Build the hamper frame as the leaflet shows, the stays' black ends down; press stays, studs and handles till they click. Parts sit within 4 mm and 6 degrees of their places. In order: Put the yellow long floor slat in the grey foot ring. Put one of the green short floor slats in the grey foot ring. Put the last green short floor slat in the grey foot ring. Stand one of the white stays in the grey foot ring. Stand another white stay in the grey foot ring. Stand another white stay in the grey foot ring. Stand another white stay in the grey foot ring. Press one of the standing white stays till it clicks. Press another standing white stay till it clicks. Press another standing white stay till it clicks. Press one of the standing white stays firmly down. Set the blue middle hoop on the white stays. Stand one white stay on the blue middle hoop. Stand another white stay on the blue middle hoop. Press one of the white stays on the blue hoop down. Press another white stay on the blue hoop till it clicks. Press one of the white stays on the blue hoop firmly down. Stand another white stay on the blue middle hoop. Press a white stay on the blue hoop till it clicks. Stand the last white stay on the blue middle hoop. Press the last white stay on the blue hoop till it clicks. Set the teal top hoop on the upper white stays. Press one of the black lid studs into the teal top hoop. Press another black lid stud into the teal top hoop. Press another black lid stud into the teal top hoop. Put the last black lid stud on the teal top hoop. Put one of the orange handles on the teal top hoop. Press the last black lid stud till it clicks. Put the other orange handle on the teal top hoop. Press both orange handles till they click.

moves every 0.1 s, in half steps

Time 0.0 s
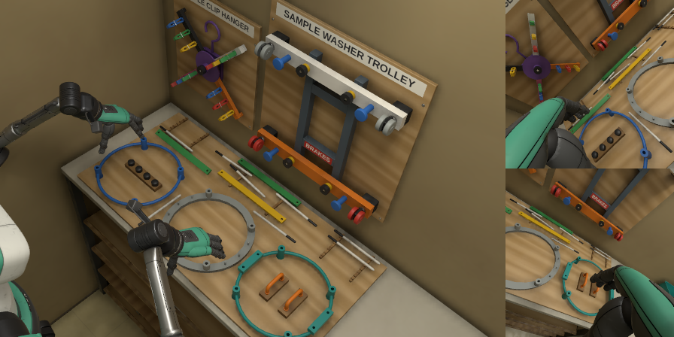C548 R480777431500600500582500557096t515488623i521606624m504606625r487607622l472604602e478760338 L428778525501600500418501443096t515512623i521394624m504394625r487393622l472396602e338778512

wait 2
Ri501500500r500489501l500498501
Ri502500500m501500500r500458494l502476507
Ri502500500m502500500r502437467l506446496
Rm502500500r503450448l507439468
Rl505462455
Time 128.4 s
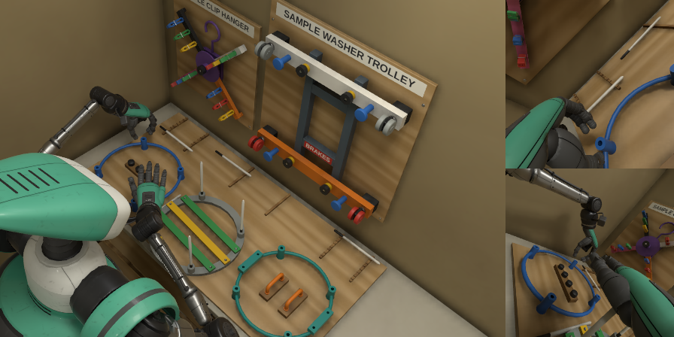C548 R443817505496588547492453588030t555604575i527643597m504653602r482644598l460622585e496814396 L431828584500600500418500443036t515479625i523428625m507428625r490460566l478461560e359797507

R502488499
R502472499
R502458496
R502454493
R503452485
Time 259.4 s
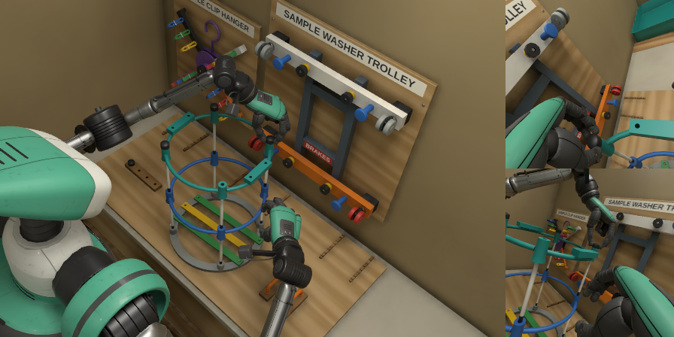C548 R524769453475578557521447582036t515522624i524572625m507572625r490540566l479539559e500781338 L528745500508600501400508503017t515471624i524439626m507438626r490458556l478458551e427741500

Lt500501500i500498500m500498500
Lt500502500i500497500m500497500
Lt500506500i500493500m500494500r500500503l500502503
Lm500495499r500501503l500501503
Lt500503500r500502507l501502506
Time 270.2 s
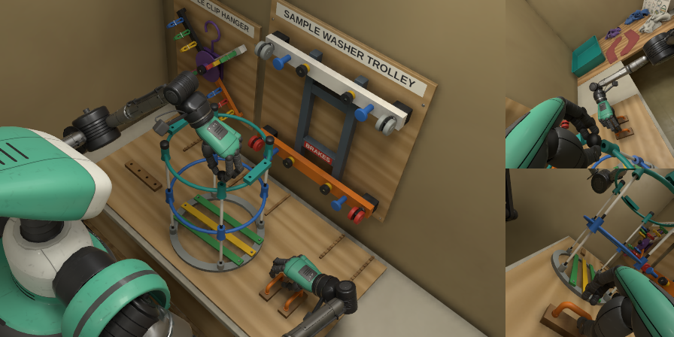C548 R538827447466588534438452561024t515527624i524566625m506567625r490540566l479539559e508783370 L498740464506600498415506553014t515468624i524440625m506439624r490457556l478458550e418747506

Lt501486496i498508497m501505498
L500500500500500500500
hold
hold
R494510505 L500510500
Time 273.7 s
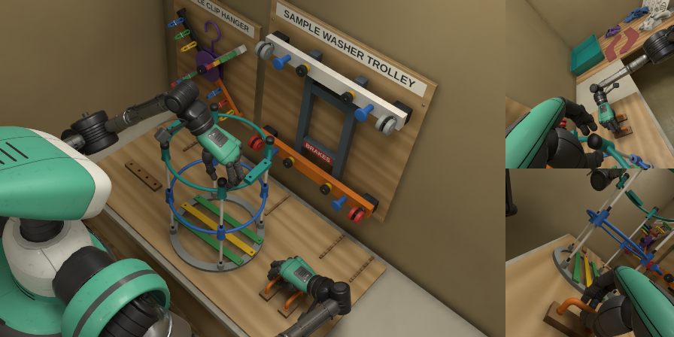C548 R536832449466588534438452562006t515538624i523558625m506558625r490542557l478541551e507784371 L498746464506600498415506553029t515476625i524432625m507431625r490458557l478460552e416751506

Lr500501504l501501503
Lr500501506l501500505
Lr500501505
L498496501l500500504
L492486503r500500502l500500502
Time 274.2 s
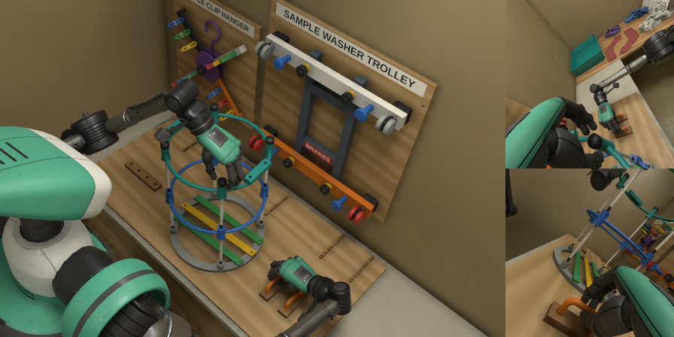C548 R536832449466588534438452562006t515538624i523558625m506558625r490542556l478541551e507784371 L498745464506600498415506553030t515476625i524431625m507431625r490460565l478461559e416751506

L488476507
L481486512
L477502516
L483516511
L494522505
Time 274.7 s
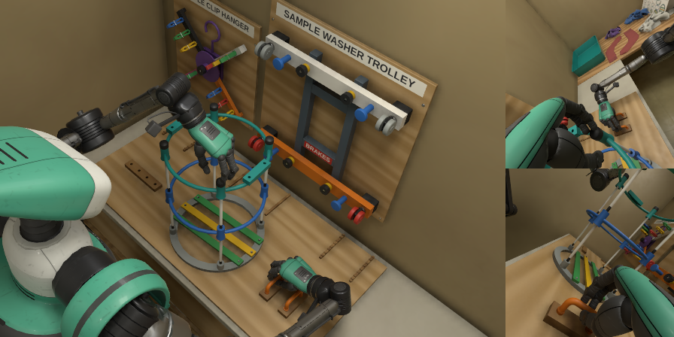C548 R536832449466588535438452562006t515538624i523558625m506558625r490542556l478541551e507784371 L494743467507600498415507553031t515476625i524431625m507429625r490460566l478461559e413751508

L497530502m499502500
L498538504
Li500500501
L499536506m500502501
hold
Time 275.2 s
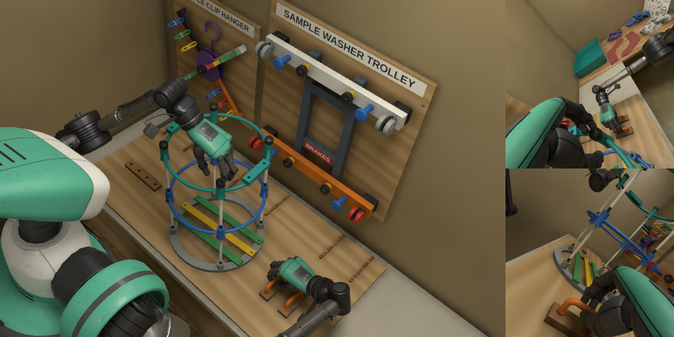C548 R536832449466588535438452562005t515538624i523558625m506558625r490542556l478541551e507784372 L494744466510599497416510553031t515476625i523431625m506430624r490460566l478461559e412753508

hold
R501480502 L500516503502500506500
R500458503 L500500500501500502500i501500502
R495444504504502499500 L500498500500500500500m500503501
R488432504510506500500 Li500501500
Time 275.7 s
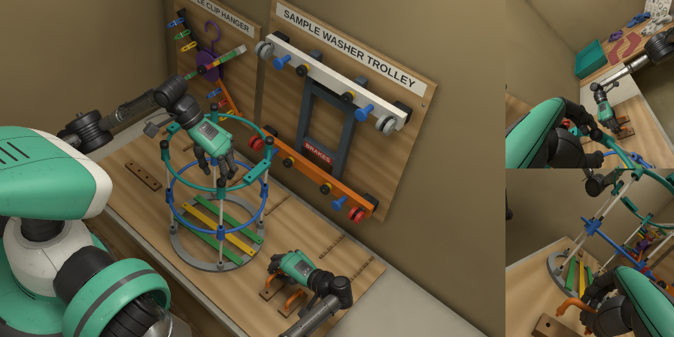C548 R535823450467587537439451562005t515538624i523558625m506558625r490542556l478541551e507785368 L494743467511599496416511553031t515476625i524430627m506430626r490460566l478461559e412753508

R480410503520514500500e484508444
R478388504528522501500 Lm501502500
R489378506528522501500
R503376508526518500500
R517376512520512500500 Lm500502499
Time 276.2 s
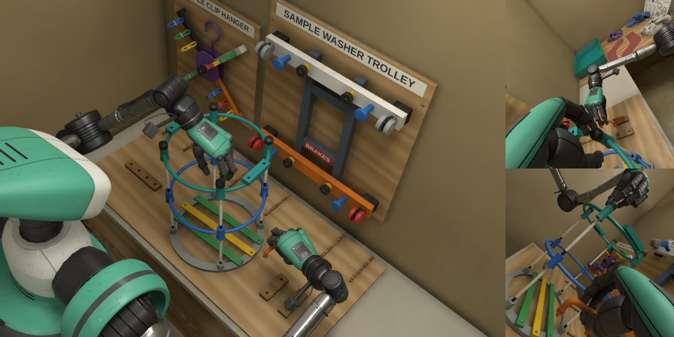C548 R534791452476576560449438559005t515538624i523558625m506558625r490542556l478541551e503786355 L494743466510599497416510553030t515476625i524431626m507431626r490460566l478461559e412753508

R522378516512506499500
R522376521504500499500
R515376526497496500500
R504378535490490500500
R492380542484484500500
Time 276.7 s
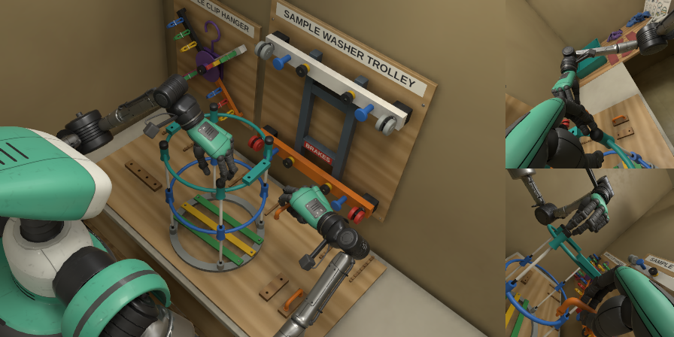C548 R537758460474578558446439558005t515538624i523558625m506558625r490542556l478541551e514776365 L494743466510599497416510553030t515476625i524431626m506431626r490460566l478461559e412753508

R474384551479480499500 Lm500502499
R456392557476478499500t501519493r500501499
R440404563476476499500
R431422562476478499500
R443462544482484499500e500450558 Lm500501500
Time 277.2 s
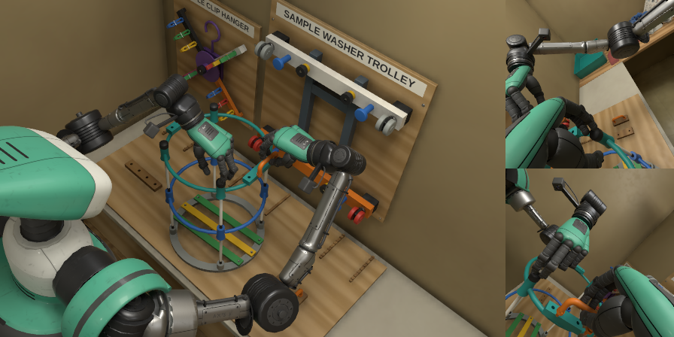C548 R523734475465588532433452557006t514537624i523558625m506558625r490543556l478542551e523753391 L494743466510599497416510553030t515476625i524431626m506431625r490460566l478461559e412753508

R463500527490490500500
R485512510
hold
hold
hold
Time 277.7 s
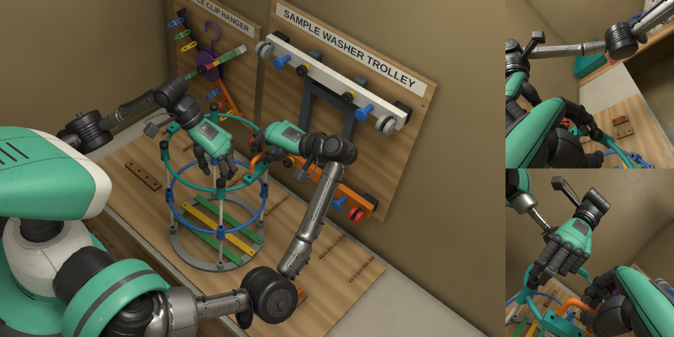C548 R520735476464589529431454556006t514537624i523558625m506558625r490543556l478542551e522751394 L494743466510599497416510553030t515476625i524431626m506432625r490460566l478461559e412753508

R493504501500500500500
R490508500
R493506501
Lm500501500
R500500500 Lm501500500
Lm501500500
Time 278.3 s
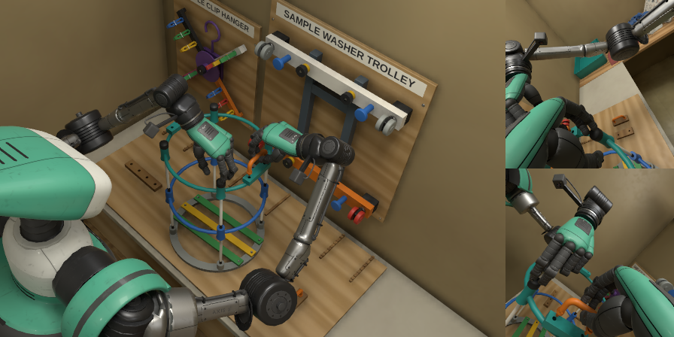C548 R519737477464589528431454556006t514537624i523558625m506558625r490543556l478542551e522753394 L494743466510599497416510553030t515476625i524431626m507431625r490460566l478461559e412753508

R500502500 Li500500499
R500510500500498500500 Lm499500500
R500518500
R499514498
hold
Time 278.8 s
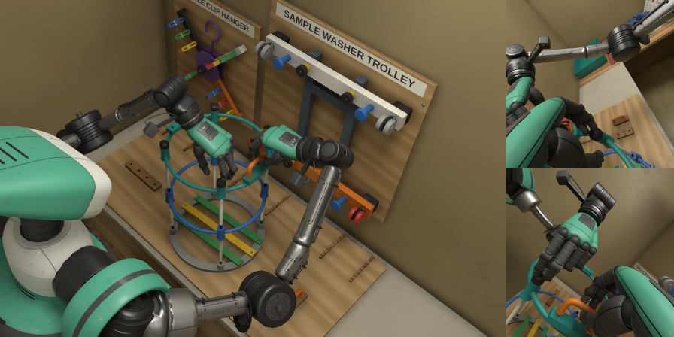C548 R519740477463589528431454556006t514537624i523558625m506558625r490543556l478542551e521754393 L494743466510599497416510553030t515476625i524431625m506431625r490460566l478461559e412753508

hold
Lm501500501
R500500500499500498500
R501504502497500500500
R501506502497502500500
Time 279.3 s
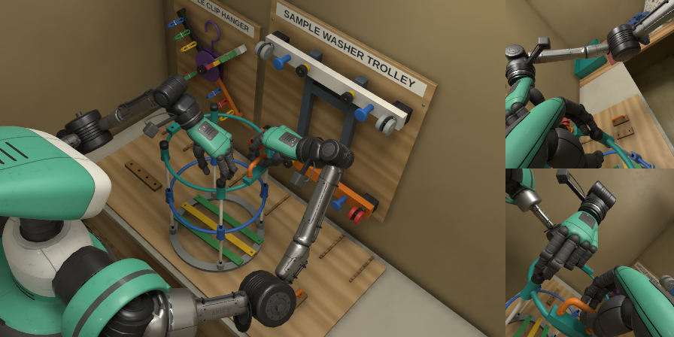C548 R519740477463589527431455556006t514537624i523558625m506558625r490543556l478542551e521754393 L494743466510599497416510553030t515476625i524431625m506431626r490460566l478461559e412753508

R500506500497502500500
hold
R500500500
hold
Rt501515495i499493498m500493497 L499500498
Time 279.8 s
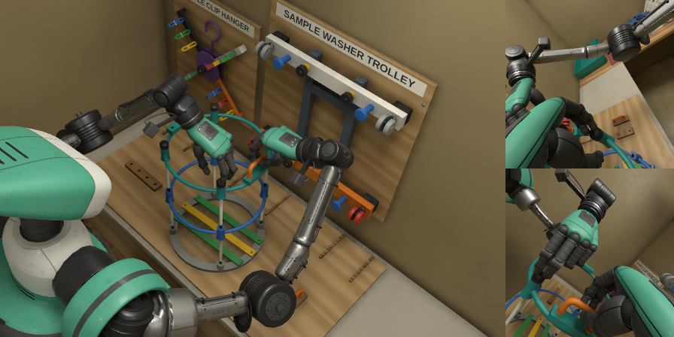C548 R519741477464589527431455557006t514537624i523558625m506558625r490543556l478542551e522754393 L494743466510599497416510553030t515476625i524431625m506431626r490460566l478461559e412753508

Rt500505498i500498499m500497499 L499490498
Rt500499500i500501500m500501500 L498478501m500500499
Rt500499500i500501500m500501500 L493472511
R500496497t500499500i500502500m500502500 L484474522499498498500
R505484496t500498500i500503500m500502500 L471484543496494495500
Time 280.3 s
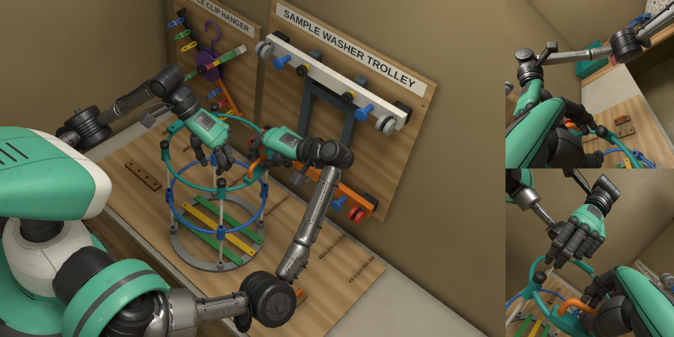C548 R519740476464589527431455557010t514535624i524560625m506560625r490543556l478542551e522754393 L492738470511599496415511552030t515476625i524431625m506431625r490460566l478461559e412750509

R511472491t500493500i500506500m500506500r500499501l500499501 L459492561495492494500
R521476476504506499500t501493500r500499502 L452496568495490494500
R532492460507514499500r500498506l500499504 L450498569495486494500
R538532442512522499500r500499504l501499504 L451500567494484492500
R541572432514528499500t500499500l501499506 L451500564494482492500
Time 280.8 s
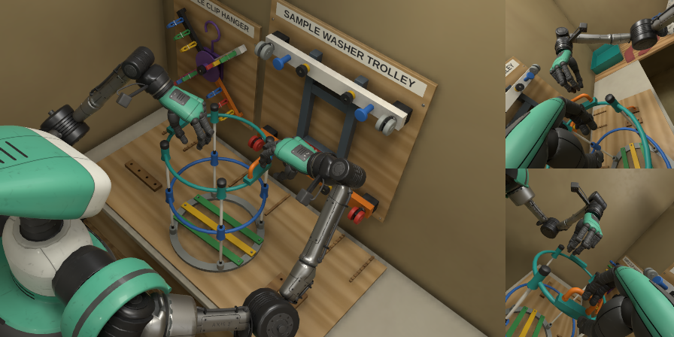C548 R527742467469588537438452563023t515528624i524566625m506566626r490541561l478540555e523757384 L479737489519598492411521540030t515476625i524431625m506431625r490460566l478461559e395756515

R536600439513528497500r500498503 L448500564495480491500
R529612452508522497500r500498503l500499504 L447500565496478488500
R522616463503514498500r500499503l500500502 L445504566497474487500
R520618467499510496500r500500502 L445508566497470487500
R521620468495506497500e472528451 L447514565498468484500
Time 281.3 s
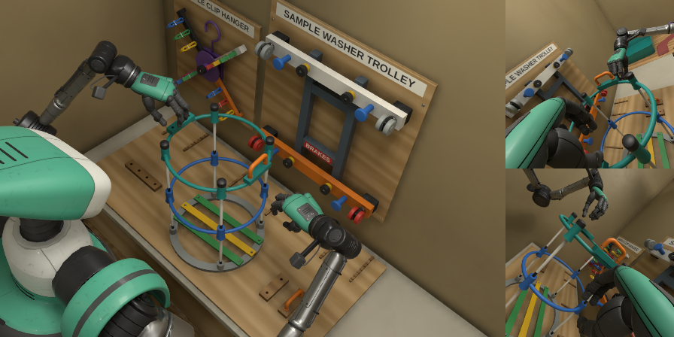C548 R535772455479587545448451570023t515528624i524566625m506566626r490539565l478539559e515774360 L465738507533594495407533516030t515476625i524431625m506431625r490460566l478461559e373762515

R521618468492500496500r500501501e478520466 L447518562499468483500
R524616466489496496500r500501501e485514481 L449524558500470484500
R527614466488492494500 L450530557500470484500
R532612463485488494500 L453536557500472484500
R535610460482486494500 L456540557500476487500
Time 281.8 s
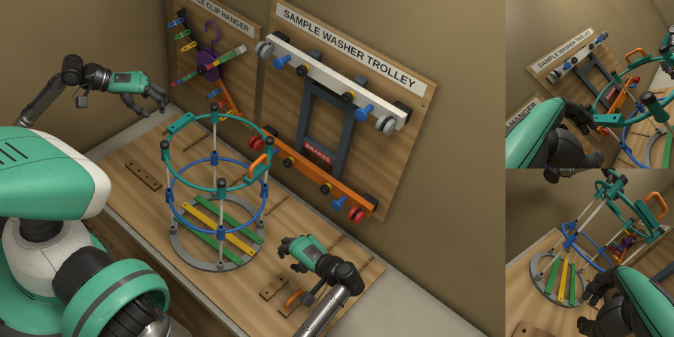C548 R543804445480592534441461571023t515528624i524566625m506566626r490540566l478539559e511778356 L452746524548588506413548490030t515476625i524431625m506431625r490460566l478461559e350771504

R538604455481484495500 L461538551500480490500
R538596455481482495500 L469534542499484493500
R527578469486486495500 L478526530501490494500
R513558485492492496500 L485516520500494497500
R503530495 L492508509
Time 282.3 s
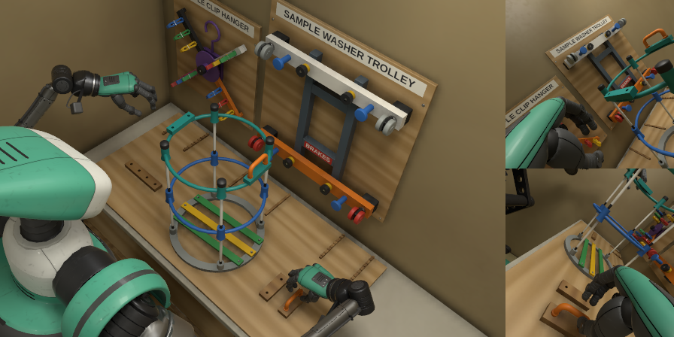C548 R549826436480596520432471567023t515528624i524566625m506566626r490540566l478539559e513777364 L445752533552585511418553481030t515476625i524431625m506431625r490460566l478461559e345780493

R500508500 L497502502
hold
hold
hold
hold
R497512502
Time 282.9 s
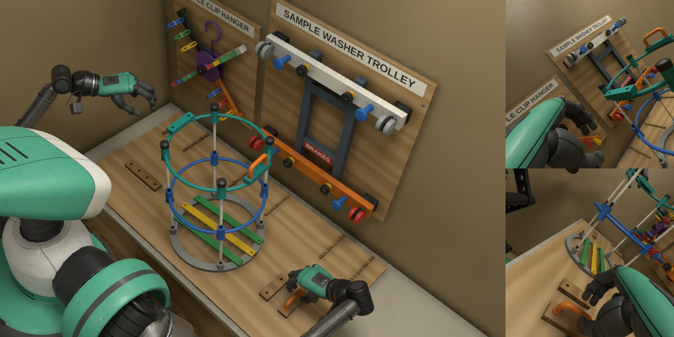C548 R549826436480596520432472568023t515528624i524566625m506566626r490540566l478539559e513777364 L445753533552585511417553481030t515476625i524431625m506431625r490460566l478461559e345780493

R495522504
R495526507
R495524507
R495514504
hold
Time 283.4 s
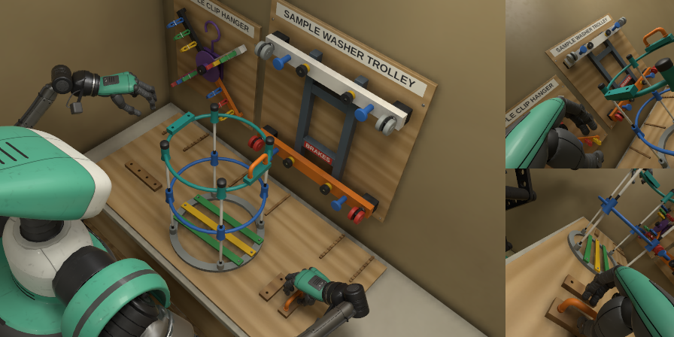C548 R548832438480596520432472568023t515528624i524566625m506566626r490540566l478539559e512779366 L445753533552585511417553481030t515476625i524431625m506431625r490460566l478461559e345780493

hold
hold
Rt500505500i500496500m501495500
hold
Rt500505500i500496500m500494500
Rt500504500i500496500m500494500
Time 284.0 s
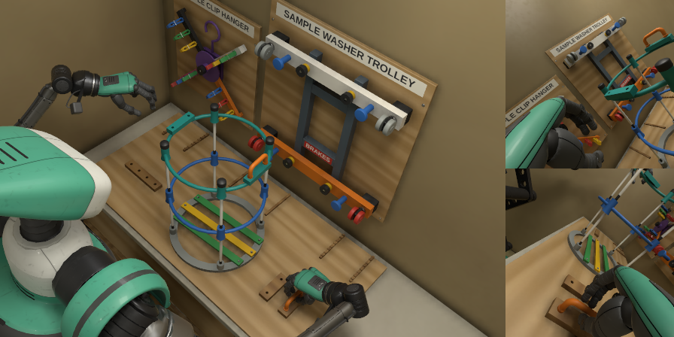C548 R548832438480596520432472568013t515533624i524562625m506560626r490540566l478539559e512779366 L445753533552585511417553481030t515476625i524431625m506431625r490460566l478461559e345780493

Rt500504500i500496500m500494500
Rt500504500i500496500m500494499
Rt500499500i500496500m500499499
Ri500496500
Rt500503499i499500500m500498499
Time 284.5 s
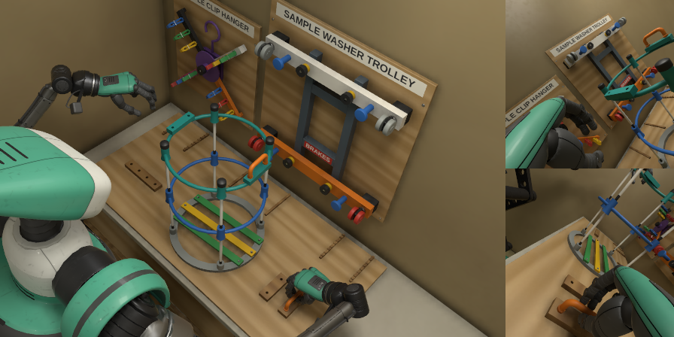C548 R548832438480596520432472568009t515533625i524557626m507557625r490540566l478539559e512779366 L445753533552585511417553481030t515476625i524431625m506431625r490460566l478461559e345780493

Rt501513497i499498499m499494498r500500499l501500499
Rt502520493i499494497m499491496r500500497l501500497
Rt502523491i499490496m499488494
Rt502521492r500500497l501500497
Ri498490496r500500497l501500498
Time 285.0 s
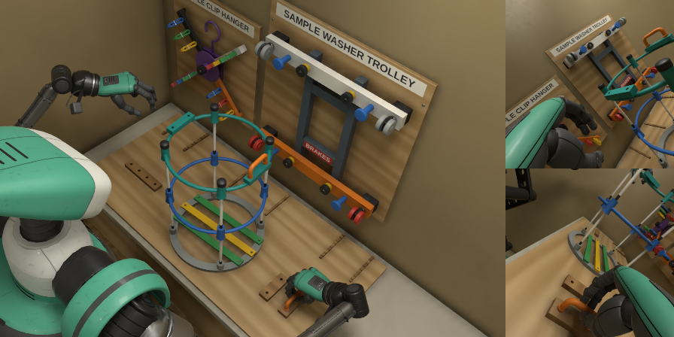C548 R548832437480596520432472568006t515536624i524557625m507557626r490540562l479539556e512779366 L445753533552585511417553481030t515476625i524431625m506431625r490460566l478461559e345780493

Rl500500498
Rr500500497l500500498
hold
R500490500r500501497l500501498
R500470500
R497454500
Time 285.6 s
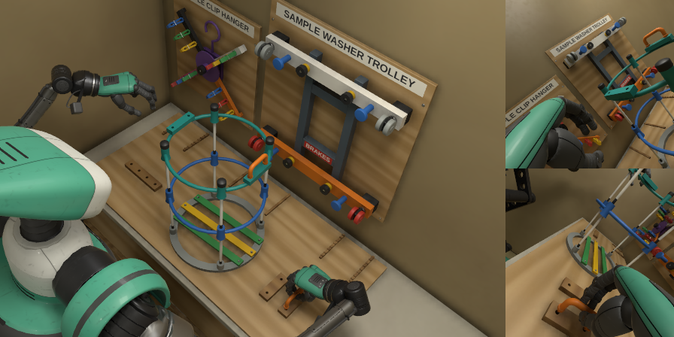C548 R548828438480596520432472568006t515536624i524557625m507557625r490541558l479540553e512778365 L445753533552585511417553481030t515476625i524431625m506431625r490460566l478461559e345780493

R493446501r500501499l500501499
R478432502499500498500e502490463
R460412501500502497500e500488449
R447400501500502497500m499488494r499501499l500501499
R446394502
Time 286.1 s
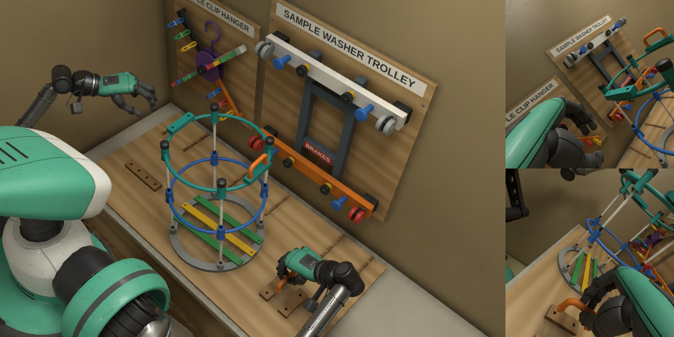C548 R539806438483596520432474568005t515536624i524557625m507556625r490542556l478542551e512775354 L445753533552585511417553481030t515476625i524431625m506431625r490460566l478461559e345780493

R445392505499500498500
R446392509499502498500
R446394512
R447394514502500499500
R448394518
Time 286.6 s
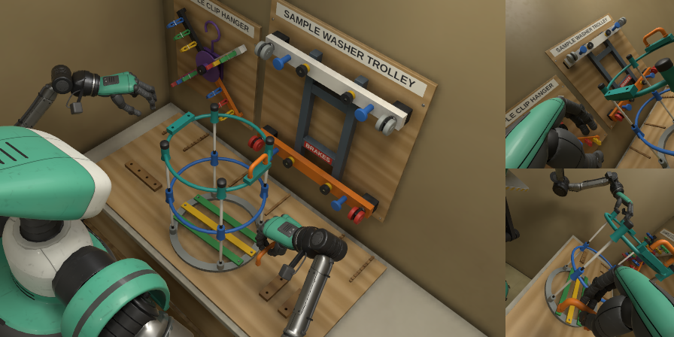C548 R524776441486597520432476569005t515536624i524557625m508556625r490542556l478542551e515770350 L445753533552585511417553481030t515476625i524431625m506431625r490460566l478461559e345780493

R448394521499500498500
R447396526
R448398534500498500500
R445400540500498500500
R445404546
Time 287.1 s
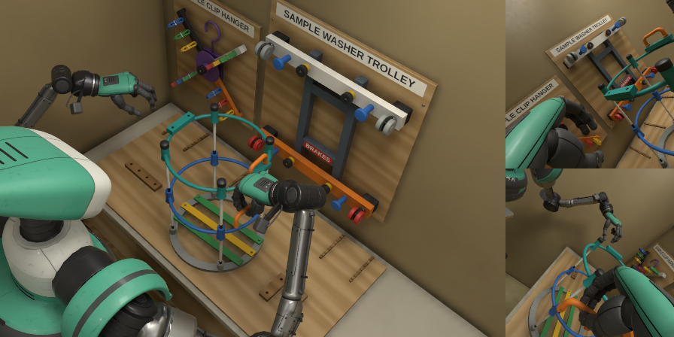C548 R510748450487597519431477569005t515536624i524557625m508556625r490542556l478542551e522763364 L445753533552585511417553481030t515476625i524431625m506431625r490460566l478461559e345780493

R445410553500498500500m498487493r500501500
R444416562
R443424573500498500500
R442434581500496500500
R442446588501496502500
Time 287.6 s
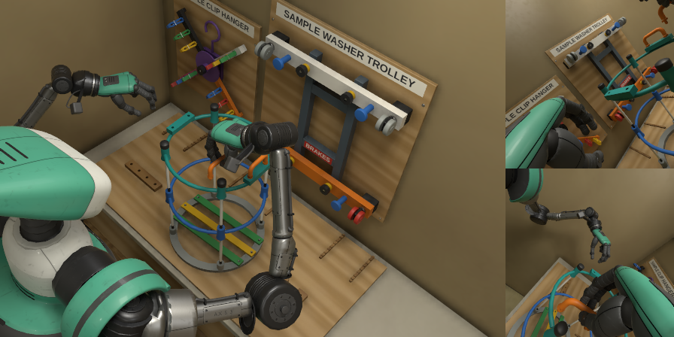C548 R494728469486597517429478567005t516536624i524557625m508556625r490543556l478542551e524749390 L445753533552585511417553481030t515476625i524431625m506431625r490460566l478461559e345780493

R443460596503496500500
R444474600503496500500
R445486604502496503500
R447500608502496503500e462464568
R450514608502496503500e465460556
